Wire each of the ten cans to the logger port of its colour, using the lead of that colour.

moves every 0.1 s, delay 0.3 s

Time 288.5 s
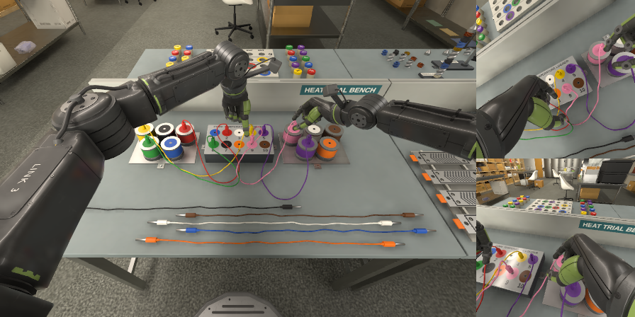C550 R547611381441580510509494599015t515525625i515568625m507544575r490540566l479539560e614553290 L509609371521591463506462408021t515478624i515428625m507457574r490460566l479461560e441557314 E500550

L511510502513496486500t500498500i500501500l500499500
L511511502512496486500t501490498i501510498m500500499r500500499l500500499
L511512502511496487500t499502501i499497501m499500501r500500501l500500501
L511513502511497488500i499496501
L510515501509497490500i499493501m500500501
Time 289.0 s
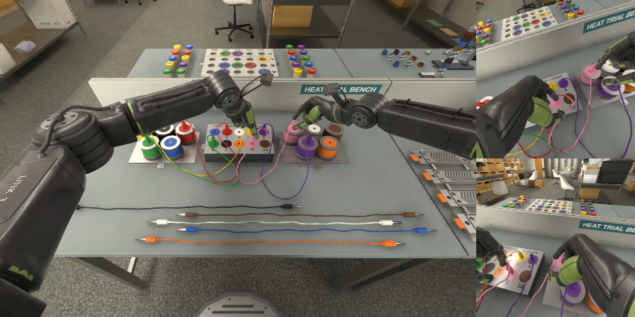C550 R547610381441580510509494599015t515525625i515568625m507544575r490540566l479539560e614553290 L516613373544589485505481402013t516473624i516434625m507457574r490460566l479461559e432563312 E500550

L507515501507498492500i499495500
L504513500504499496500
L500512500
L499513499i500501500
L498515498i500502500
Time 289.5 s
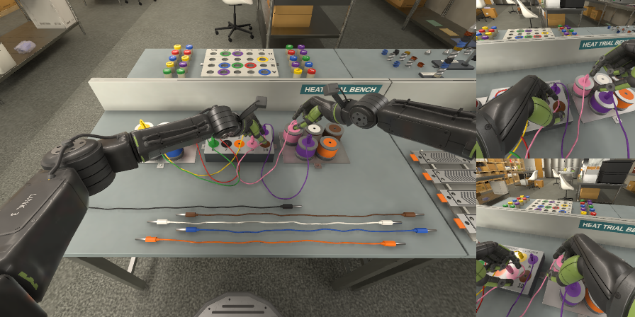C550 R547610381441580510509494599015t515525625i515568625m507544575r490540566l479539560e614553290 L522621376562579503509498400016t515475625i515430625m506457574r490460567l479461560e430577308 E500550

L497518497r499500500
L497524496r499500500e502509496
L498525495i500501500e502509496
L498520495m500499502e502508497
L498520495
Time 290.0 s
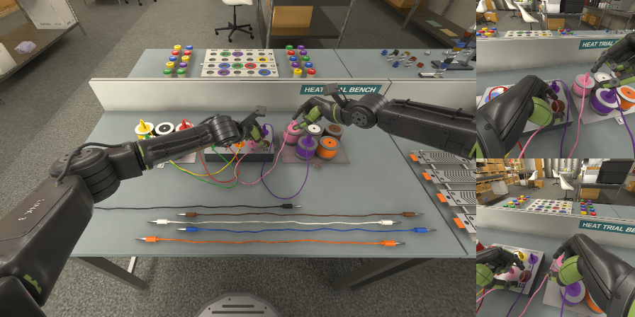C550 R547610382441580510509494599015t515525625i515568625m507544575r490540566l479539560e614553291 L522626377561579505509500400016t515475625i515431625m506457573r490460566l479461560e431580307 E500550

hold
L498520495496499498500m500499503r501500500
hold
hold
R501499499500500497500 L496504495496499502500
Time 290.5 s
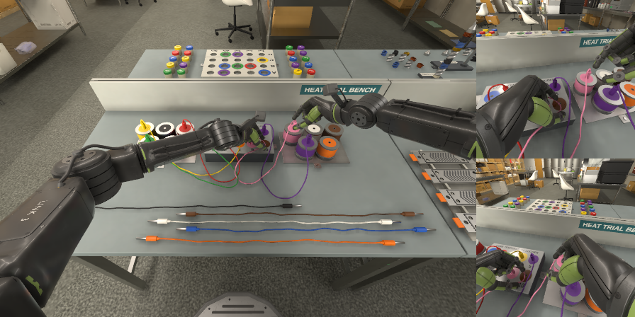C550 R547610382441580510509494599015t515525625i515568625m507544575r490540566l479539560e614553292 L522627377561579507509502400016t515475625i515431626m506457573r489460566l478461560e432580308 E500550

R502498498500500493500 L494489496496499506500m500499503r500500501
R501498492500500488500 L488474497497500508500
R499498485500499485500 L481464494499500509500e488470507
R496500481500499484500 L471469489500501511500m500501499
R494501480500499485500 L463482485500501514500m500501498
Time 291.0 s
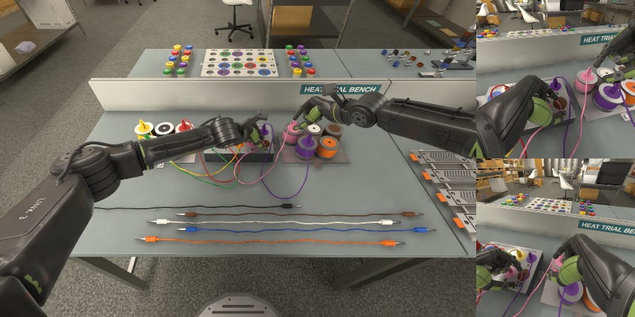C550 R548611381446584510509494599015t515525625i515568625m507544575r490540566l479539560e614551290 L521625375555584505509500400017t515475625i515431626m506456576r490460566l479461560e430575308 E500550

R493504481500500486500 L458494482500501515500
R493504482500500487500 L455499482500501515500e473487493
R493504481499499486500 L453502482500501514500e472487491
R492504480499499485500 L453502481500501514500e472488489
R491504478500499485500 L454502481500501514500e474490488
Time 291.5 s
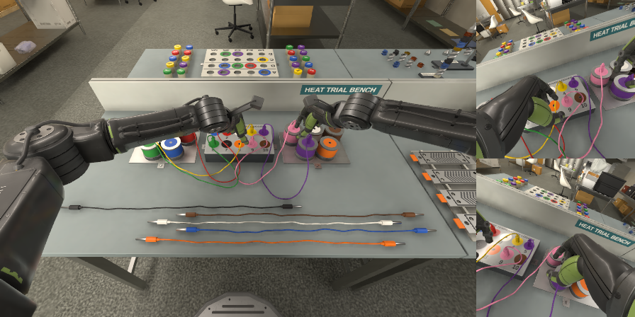C550 R547613372472595510506491599015t515525625i515568625m507544575r490540566l479539560e614550291 L502615369533594504508502400016t515475625i515432625m506457574r490460566l479461560e417564307 E500550

R491505477500499485500 L454503481500501515500e477491488
R492506478499500485500 L454503481500501515500e477489487
R492507479499500485500e484495514 L454503481500501515500
R492507479500499486500e483494514 L454503481500501514500
R492507479500499486500e482498514 L454505481500501514500
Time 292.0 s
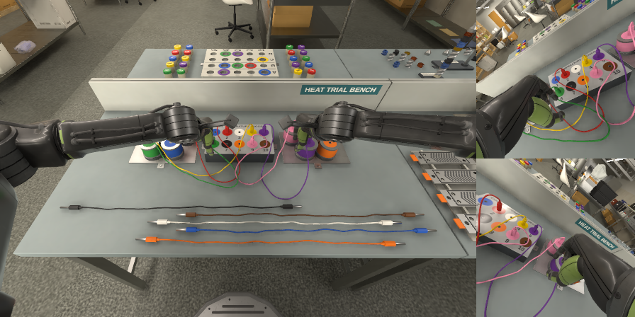C550 R545616360498599510501490599015t515525625i515568625m507544575r490540566l479539560e610547295 L476617359507600505505504400016t515475625i515432625m506457574r490460566l479461560e402558300 E500550

R492508479500499485500 L454506481500501515500
R493510479499500485500 L455507481500500515500
R493509480499500486500 L456508482500500515500
R493510480499499486500 L456511481500501515500
R493511480500499486500 L456511481500501516500
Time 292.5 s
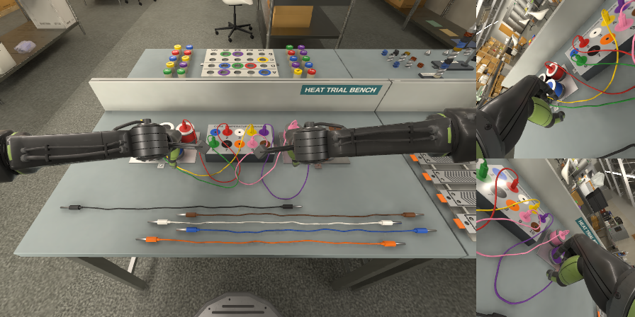C550 R542619351523597510498490599015t515525625i515568625m507544575r490540566l479539560e602546301 L452620350483598505502505400016t515475625i515432625m506457574r490460566l479461560e392556292 E500550

R493511480500500486500e469506514 L455512481500501516500e486500481
R494512481500500486500 L456512481500501516500e487498482
R495512482500499486500 L456512482500501516500
R495512483500499487500 L456512482500501516500
R496511484500500488500 L456512481501500515500
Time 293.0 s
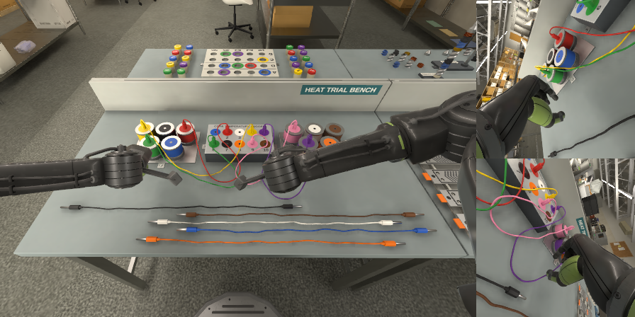C550 R540625340547588510495491599015t515525625i515568625m507544575r490540566l479539560e588550309 L427625340456590506499506400016t515475625i515432625m506457574r490460566l479461560e383556281 E500550

R496510485500500489500 L456513481501500515500
R496511485499500490500 L457513481500501514500
R496514483499500489500 L460512483500501512500
R496516481500499489500e471518501 L465511485500501509500
R496514484500499492500e476514500 L472510488500500506500
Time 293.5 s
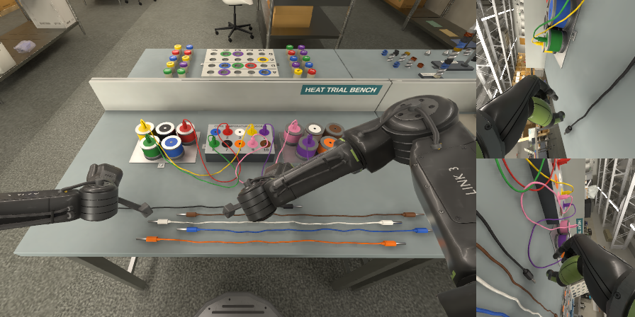C550 R538631331568573511491493599015t515525625i515568625m507544575r490540566l479539560e571558314 L399632329430571507496506400016t515475625i515432625m506457574r490460566l479461560e375558266 E500550

R498509490500500495500e484510499 L479507491501500504500
R500504495 L489504495
L498500498
hold
R501499499
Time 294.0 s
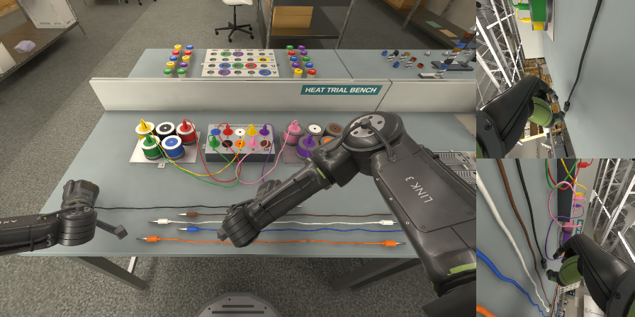C550 R536638324578562512490495599015t515525625i515568625m507544575r490540566l479539560e561565314 L383638323422562508494505400016t515475625i515432625m506457574r490460566l479461560e373559259 E500550

hold
hold
R502499499
L502498500
R502500500
hold
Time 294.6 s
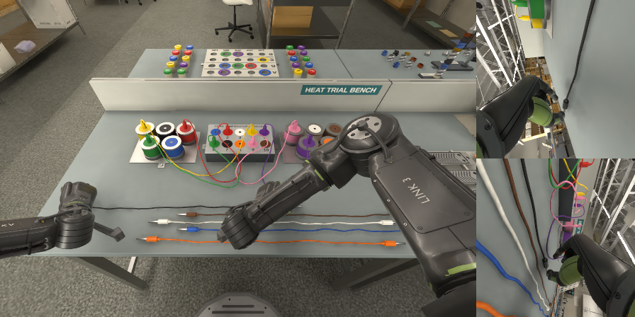C550 R536638324578562511490495599015t515525625i515568625m507544575r490540566l479539560e561565314 L383638323422562508494505400016t515475625i515432625m506457574r490460566l479461560e373559259 E500550

R501499499
hold
R501502499t500506500i500495500 L501502499t500493500i500505500
R502509500 L502508499500501500500
R502512500t500506500i500495500 L502511499500502500500t500493500i500506500
R501510500500499501500t500505500i500495500 L501510499t500494500i500506500
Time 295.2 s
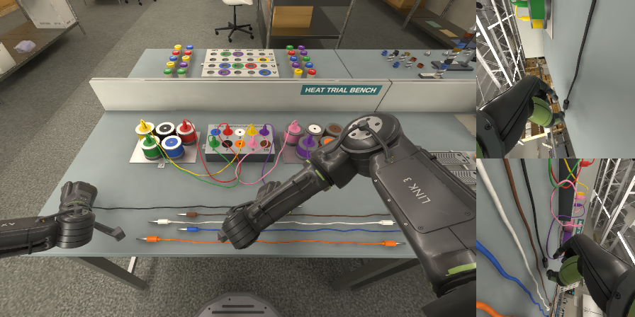C550 R537638324578562511490495599014t515526625i515567625m507544575r490540566l479539560e561565314 L383638323422562508494506400014t515474625i515433626m506457574r490460566l479461560e373559259 E500550

R501506499t500505500i501495500 L501506498t500494500i501506500
Rt500505500i501494500 L501502498t500494500i501506500
R501501499t501502500i500499500 Lt502495498i501506498r500500499l500500499
Rt502508497i501491497m500500498r500500499l500500499 Lt503487495i502514494m500500497r500500497l500500497
Rt504516494i503484493m500500497r500500497l500500497 Lt504480492i504521491l501500497
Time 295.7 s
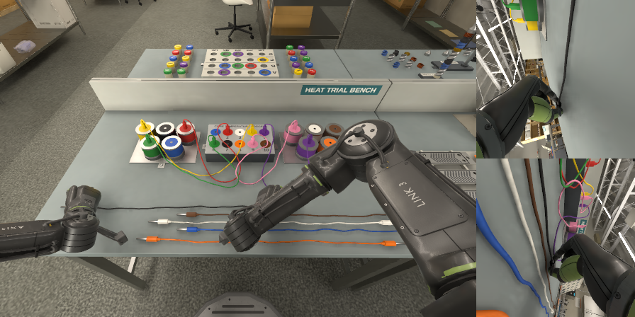C550 R537643324577562512489495599002t514534625i516560626m507544575r490540566l479539560e561568313 L383643323422562510492506400002t513465625i515439627m506457574r490460566l479461560e374561261 E500550

Rt504521492i504478491m500500497 Lt505478491i504521491m500500497r500500497
Rm500500497r500500497l501500497 Lm500500497r500500497l501499497
R501500499m500500497r500500497 L502501499499501500500m500500497
Rm500500497r500500497l501501498 Lt504479492m500500497r500500497l500500498
Rm500500497r500500497l500500498 Lm500500497r500500497l500500498
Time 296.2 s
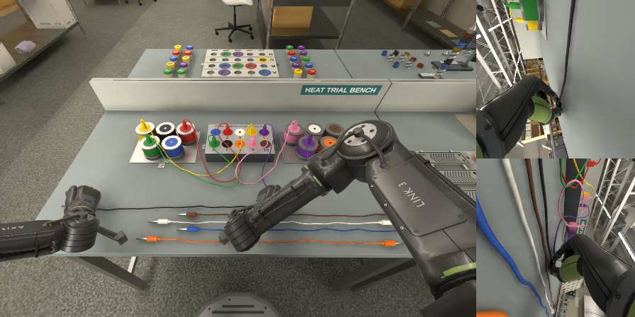C550 R537643324577562512489495599000t513536624i516559625m507544571r490540563l479539557e561568313 L383643323422562510492506400000t514464624i517441625m506457570r490460562l479461556e374561261 E500550

R501494501500500502500 L502495501499500498500
R501484504500501505500m500500497r500501497l500500498 L502485504499500495500t505479492m500500497r500499497l500499498
R501474511500501509500t504518493i503483493m500500497l500501498e517476503 L501473511500500491500t504482493i501518493m500500497l500499498
R500468519501501513500t503511496i501489496m500500497r500501498l500501498e525469502 L501467518500499488500t504488496i500511496
R498467524501502516500t503509497i501491497m500500497r500501498e529468500 L504467524500499486500t504490497i500509497m500499498r500499499l500499499
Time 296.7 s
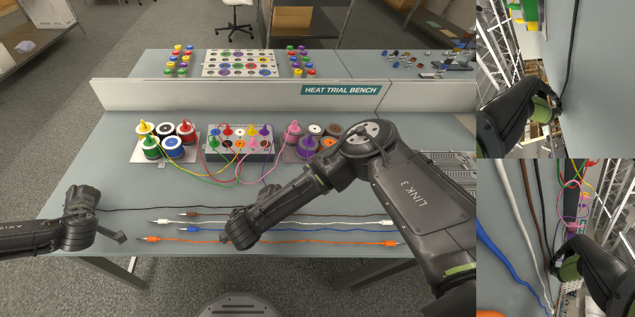C550 R537641325576564512489495599001t514536624i516558625m507544567r490540560l479540554e562567313 L383642324423563509492505400000t514464624i518441625m506456566r490460559l479460553e374560261 E500550

R495470527500502518500m500501498l500501499 L508470527500500485500
R490474526500501518500r500501499 L512473526500500484500t501490497m500499499r499498499
R486477524501501518500r500501499 L517475524501499484500
R484482522501502518500 L522479521501499484500
R482484520501502518500 L525481520500500483500
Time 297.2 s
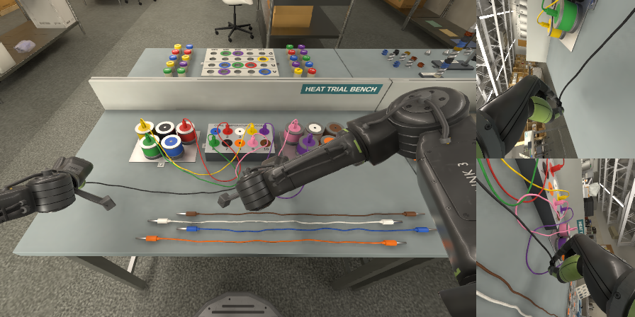C550 R533625338554584510495492600002t515535624i516559625m507545563r490542556l478541551e577550313 L387625337443582508494506400002t517465625i516441625m506455563r490458556l478458551e371553254 E500550

R480485518501502518500e508498498 L525482519500500483500
R480486517501502518500e506499499 L526483518500499483500
R479487517501502518500e504501499 L527484518500499483500
R479488516501501518500e505503499 L527485517500499483500
R479487516502501518500 L526484517501499483500
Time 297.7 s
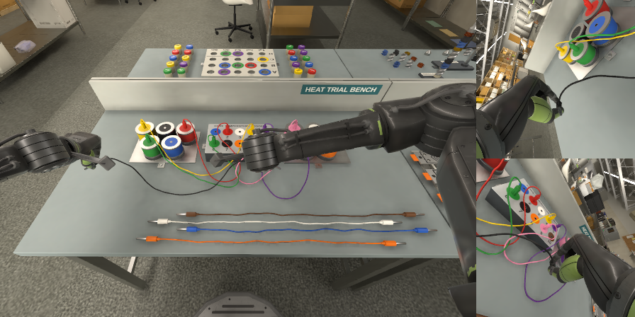C550 R521618349523597509501490600002t515535624i516559625m507545563r490542556l478542551e583549311 L401616348471595508498508400002t517465625i516441625m506455563r490457556l478458551e372550259 E500550

R480487516502502518500 L526485517500500483500t499489497
R480488517501502518500 L526485518500500483500
R480489517501502518500 L526485520500499483500
R481489517501502518500 L525487522500499483500
R483490517501501518500t500510497r499501500e501509499 L523488525501499482500e509499520
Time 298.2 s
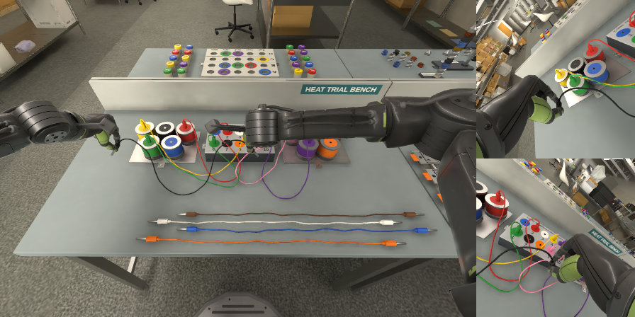C550 R508611358491599510508491599002t515535624i516559625m507545563r490542556l478542551e585551310 L416609359503600508502508400002t515465625i516441625m506455563r490457556l478458551e375549266 E500550

R485491517501501517500e501508499 L520490529501499482500e511499522
R486493516501502517500t501512496i502489496e500510499 L517492533500500482500
R489496516501502516500t502510497i502491497 L514495536500500482500
R492499516501501514500 L511498540500499482500t501487495i502512496
R494505515501501513500i501491497 L508505539500499484500t502485495i503514496
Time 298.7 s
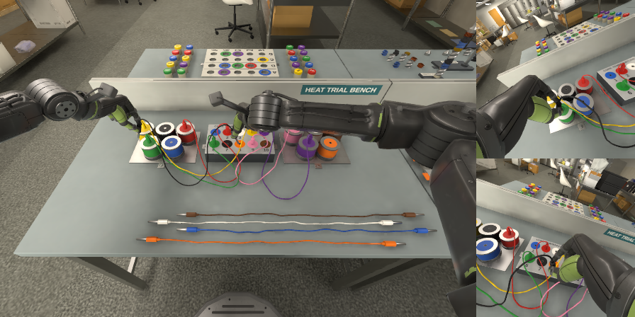C550 R496607368460591512514494599002t514535624i516559625m507545563r490543556l478542551e585557310 L429604374536593508506506400002t515465625i516441625m506455563r490457556l478458551e380549277 E500550

R496513515501501512500 L507513536500499486500t502483494i503516494
R498519512501501508500 L505519526501499490500t502481493i503518493
R500521507501501504500 L503522514501499495500t503479492i503520491
R500515503500500502500 L500516504i503521491
R501506500 L500506499t504481493i501517493
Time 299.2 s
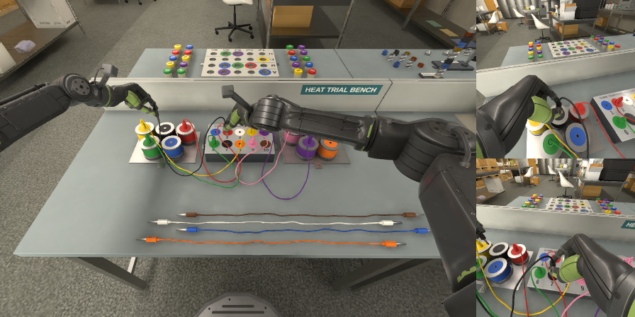C550 R492611377441580513517496598002t514535624i516559625m507545563r490543556l478542551e584566308 L434608394560580508508504400001t514464624i517441626m506455563r490457556l478458551e393561291 E500550

Lt505488496i496510496
L502498499500500500500t508491498i495509497
Li498509497
hold
Lt501489497i501509497
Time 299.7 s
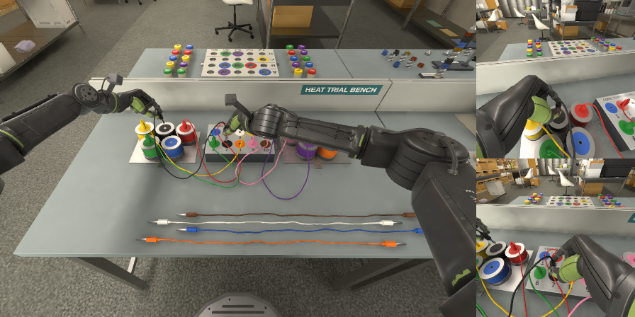C550 R492616378440579513517497598002t514535624i516559625m507545563r490543556l478542551e583569308 L433612395561579509509504400001t514464624i517441626m506455563r490457556l478458551e395564293 E500550

hold
hold
hold
R502500501
R504502502
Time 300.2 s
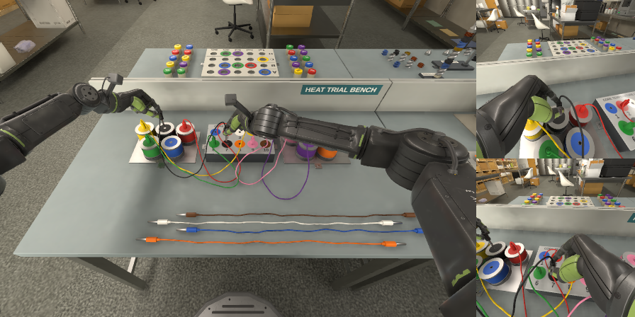C550 R492616378440579513517497598002t514535624i516559625m507545563r490543556l478542551e583569308 L434613395561579509509504400002t517465625i516441626m506455563r490457556l478458551e395564293 E500550

R504506501
R502509499 Lt499490497
R499507497e496502501
R496502495
R492499492
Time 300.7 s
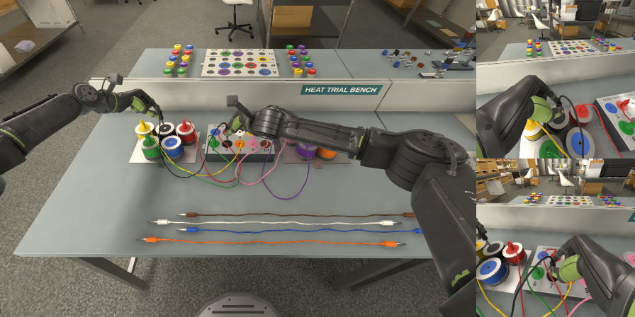C550 R493618379440579513517497598002t514535624i516559625m507545563r490543556l478542551e583571308 L433613395561579509509504400002t517464625i516441626m506455563r490457556l478458551e395564293 E500550

R488499489
R489499489
R493498492
R497499495
R500498499
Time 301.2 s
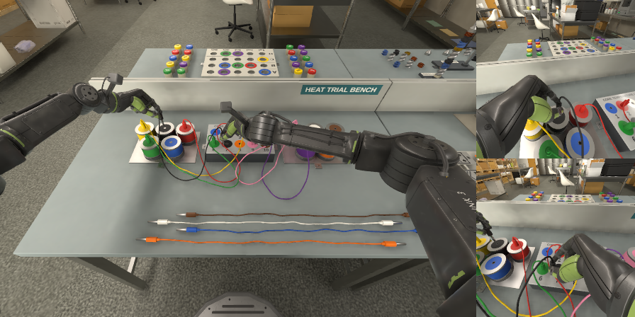C550 R488619375440579513517497598002t514535624i516559625m507545563r490543556l478542551e581572308 L433612395561579509509504400002t515464625i516441626m506455563r490457556l478458551e395564293 E500550

R507496504
R513494509
R514493509
R512493507
R507495504
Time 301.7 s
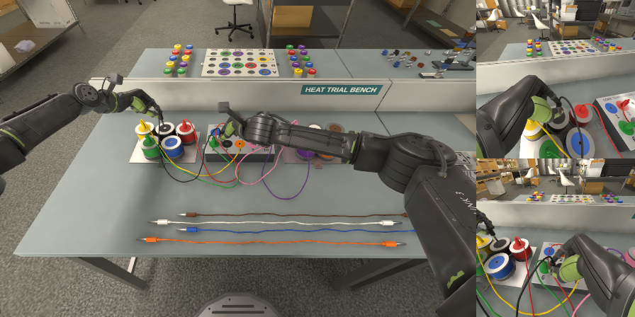C550 R489618376440579513517497598002t514535624i516559625m507545563r490543556l478542551e581571308 L434613395561579509509504400002t515464625i516441626m506455563r490457556l478458551e395564293 E500550

hold
hold
hold
R501501498 L500502498501500500500
R501504498 L500504498502500499500
R501505498 L501505499502500499500
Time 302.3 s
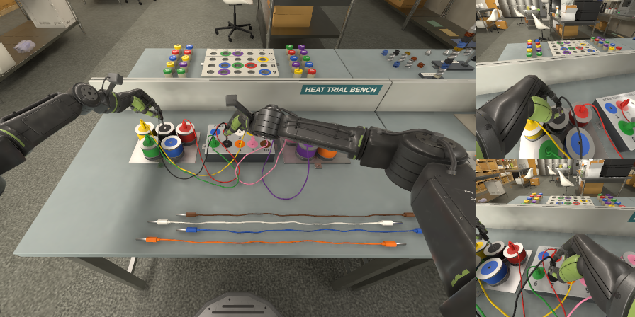C550 R492617379440579513517497598002t514535624i516559625m507545563r490543556l478542551e583570308 L433612395561579509509504400002t515464625i516441626m506455563r490457556l478458551e395564293 E500550

R501504498 L501505499t500490497i502510497
R501503499e498499501 L502504499
R501503499 L502503498
R501503499500500500500 L501503498
R500504499 L501504498
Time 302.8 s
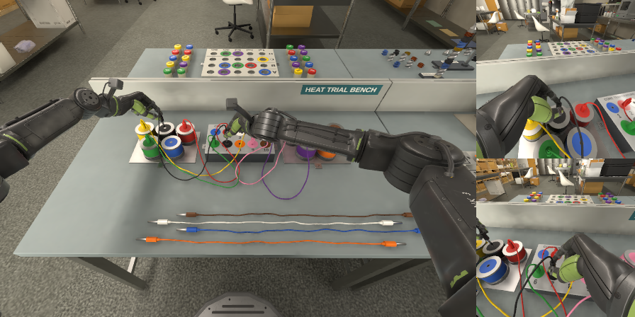C550 R492619378440579513517497598002t514535624i516559625m507545563r490543556l478542551e583571308 L433615395562578510509506401002t515464625i516441626m506455563r490457556l478458551e396567292 E500550

R500502499 L501502499
R501500499
hold
hold
R501503499t502512497i502489497 L501502499t501488496i501512496
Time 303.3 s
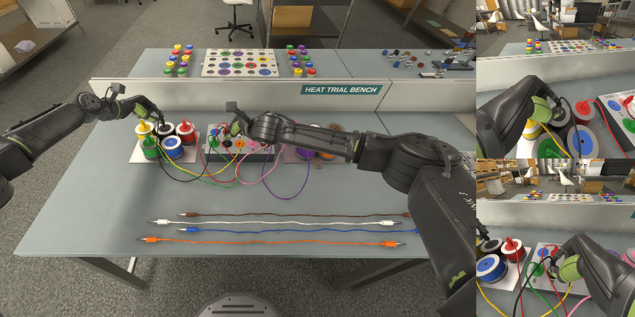C550 R492621378440579513517497598002t514535624i516559625m507545563r490543556l478542551e582572308 L433618395562578510509506401002t515464625i516441626m506455563r490457556l478458551e396568292 E500550

R501508499t502513496i502488496 L501507499t502487495i502514495
R501510499t502514496 L501510498t501486495
R501511498t501515495i502485494 L502512498t501485494i503516494
R501510498t502518493i503483493 L502511498t500482494i503518493
Rt502521492i503480492 Lt501479492i503521492
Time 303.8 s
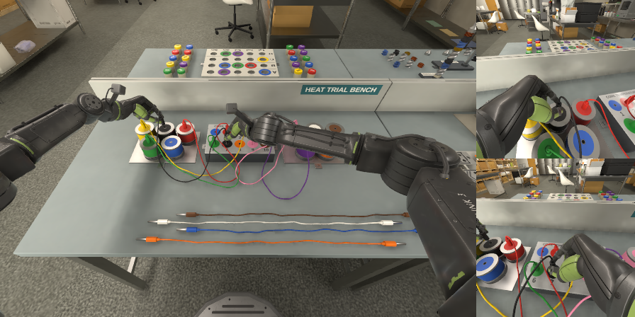C550 R492623379440579513517497598002t515535624i516559625m507545563r490543556l478542551e582573307 L433619396562578511509507401001t515464624i516441626m506455563r490457556l478458551e397569293 E500550

Rt502523491i504478491 Lt502476490i503523489
Rt503526489i505475489 Lt502474489i504526488
Rt502521492i504480492 L501505498t502473488i503527487
R500501499t500507498i501493498 L501501499t501481492i502519492m500500503r500501502l500501501
R500498498t500499500i499501500 L501498499t500498498i500503498m500501507r500501504l501502505
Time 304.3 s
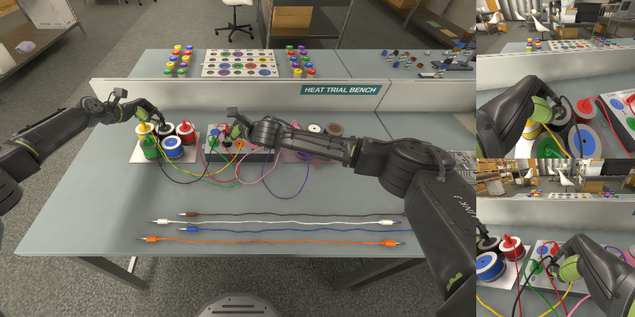C550 R492625379439578514517496598001t515536624i516558625m507545563r490543556l478542551e581574308 L433621396562578511509507401000t516464624i518441625m506455563r490457556l478458551e397571294 E500550

R500496498t500497500i498503500 L501496499t499509500i497492500r501503507l500501506
R499494498t500495500i499504500 L502494498t499511500i497490500m500501508r500502507l500501507
R496490499t500482500i499517500m500498503r500498503l500499501 L505490498t499510500i497490500m500500502r500501505l500501506
R491488499m500499504r501497504l501498505 L511487498t500504500i499496500m500500502e500490504
R486490498m499499508r500498506l500499504 L517489495m500500502r500500502
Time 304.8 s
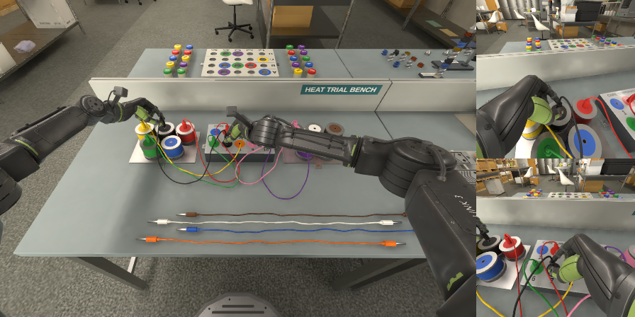C550 R492624378440579513517497598004t515534624i516561626m507545563r490543556l478542551e581574307 L433620396561578510509506401004t516467624i517440625m506456569r490459560l479460555e397570293 E500550

R483494495t500496500l500499503e486496505 L520493492l501500500
R483498493m500500506r500500502l500500502 L519497491i500501500l500500499
R487501494500500500500r500500502 L515499491l500500499
R493506496m500500502r500500502l501500502 L510505494
R498510497m500500502r500500502 L505510497
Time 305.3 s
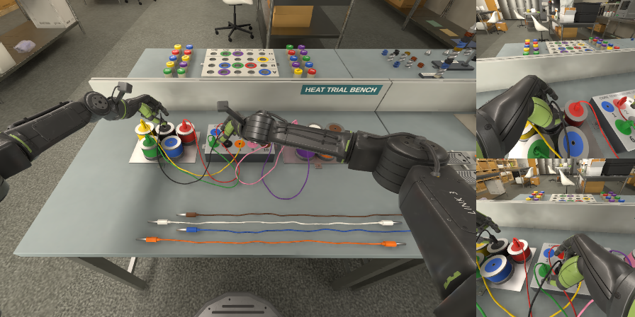C550 R486620377440579513517497598029t515516624i515577626m506543571r490540562l478540556e577572309 L439617394562578510509506401016t515475624i515431625m507457573r490460566l479461560e395565292 E500550

R500515498r500500502l501500502 L503514498
R501518498 L501518498m499500501
R502521498r500500501 L500521497
R503526497r500500501 L500524496
R502527496r500500501 L500526496m500499502r500499500
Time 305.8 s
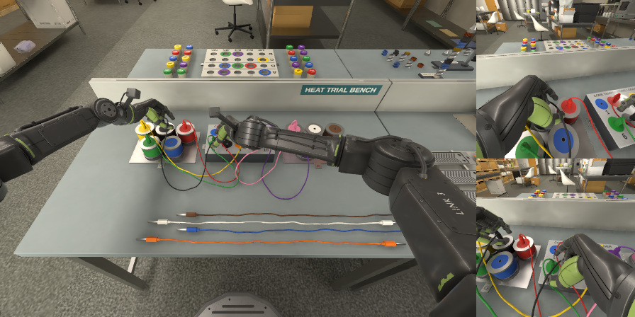C550 R482624376440578513517496598029t515516624i515578626m506543574r490540565l479539559e574576309 L444621393562578511509507401016t515475624i515432625m507457573r490460566l479461560e396568293 E500550

R502522497m500500502 L501524496
R502522497 Lm500500502
R501522497 L501518496m501500503
Re499506498
L501518496
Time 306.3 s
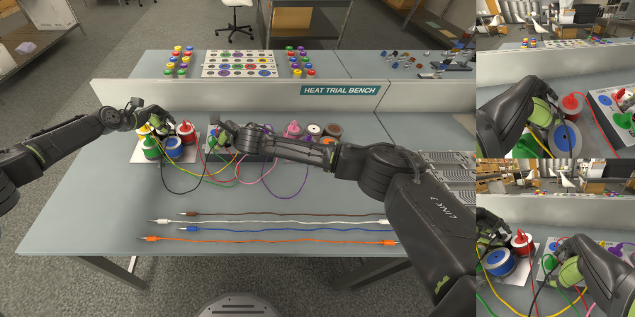C549 R482628377440579515517494598029t515516624i515578626m506544574r490540566l479540559e573578310 L443625394561578513509509401016t515475624i515432625m506456573r490460566l478461560e397571294 E500550

Lr500501500
R502519497496501502500t500505500i500494500m500500501 L501516496496500499500t500499501
R503506497496501499500 L499506496496500502500
R505490497496501496500t500505500i500494500 L497493496496501505500r500501500
R511473495497500493500t500504500i500495500m500499500 L497479492498501509500e490466500
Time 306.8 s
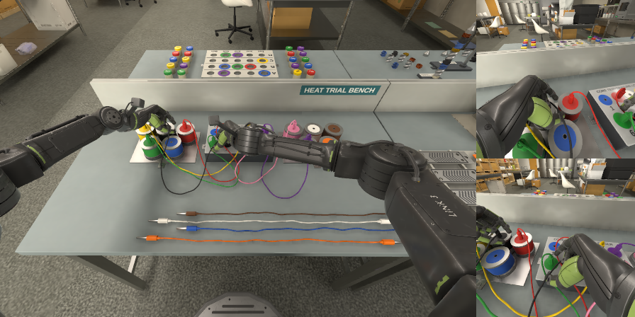C549 R482628377441580515517493598029t515516624i515578626m506544574r490541566l479540559e572577311 L443625394560579513509510401016t515475624i515432625m506456574r490459566l478461560e396570294 E500550

R519462492499499490500t500504500 L499470485499500513500t500500499e489455499
R530467485500499487500t500502499i500497499 L505474476500500516500r500499500e491457497
R539480481500499486500t501509498i501490498m500500498r500500498l500500499 L511485471500500517500m500500499e494470497
R544494480499499486500t500503499i500496499m501500500r500500499l500499500 L514495469499500517500t500501500e497482497
R546501480499498486500t501509498i501491498m500500498r500500498l500500499 L515500470500500517500
